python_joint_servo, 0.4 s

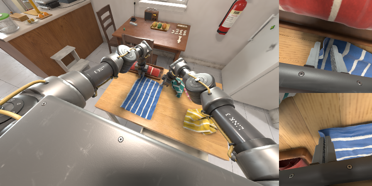R joints 75 -17 -131 17 -44 38 56, 653 28 867, 3 31 -95, -100 0 -3, 2. L joints 78 1 -120 18 -64 23 -64, 686 232 877, 5 0 -100, 0 -100 0, 24. Torso joints 838. Base. Camera 115 25 1519, 50 20 -84, 37 -93 0
right.servo_j([1.305, -0.302, -2.284, 0.296, -0.774, 0.663, 0.984])
right.gripper.move(0.002)
left.servo_j([1.353, 0.013, -2.101, 0.310, -1.118, 0.395, -1.109])
left.gripper.move(0.024)
torso.move(0.838)
base.move(0.000, 0.000, 0.000)

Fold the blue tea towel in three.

right.servo_j([1.304, -0.303, -2.283, 0.295, -0.774, 0.662, 0.984])
right.gripper.move(0.000)
left.servo_j([1.353, 0.010, -2.114, 0.307, -1.112, 0.405, -1.102])
left.gripper.move(0.016)
